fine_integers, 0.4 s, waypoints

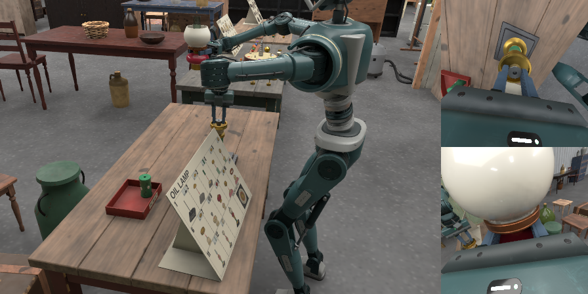R 656 -80 400, 27 96 -1, 96 -27 1, 53. L 397 182 213, 0 1 -100, -92 -40 -1, 27. Base. Camera -212 1355 805, 40 -78 -48, -89 -46 1
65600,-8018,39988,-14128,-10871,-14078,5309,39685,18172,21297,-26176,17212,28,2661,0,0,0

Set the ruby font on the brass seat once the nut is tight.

65590,-8071,40139,-14104,-10850,-14096,5000,39849,17848,21389,-16647,26527,-28,1746,-1,-8,-2
